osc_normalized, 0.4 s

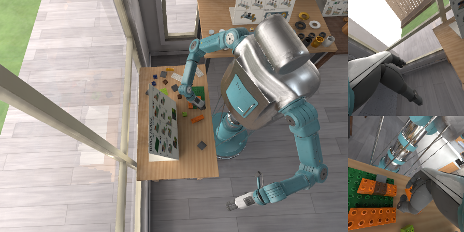R 256 -173 52, 0 -1 -100, -55 83 -1, 13, tips 17 27 106, 17 67 108, 6 43 73. L 400 439 282, 0 0 -100, -100 0 0, 96, tips 15 12 123, 21 -106 124, 4 -106 125. Base. Camera 648 279 1332, -15 -34 -93, -89 45 -2

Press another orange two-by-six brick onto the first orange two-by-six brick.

[0.239, 0.320, -0.065, 0.010, 0.002, -0.651, 0.72, 0.000, 0.000, 0.000, 0.000, 0.000, 0.000, 0.000, -0.001, 0.007, 0.000, 0.000, 0.000, 0.000, 0.000, 0.000, -1.00, 0.000, 0.000, 0.000, 0.000, 0.000, 0.000, 0.000, 0.000, 0.000, 0.000, 0.000, 0.000]
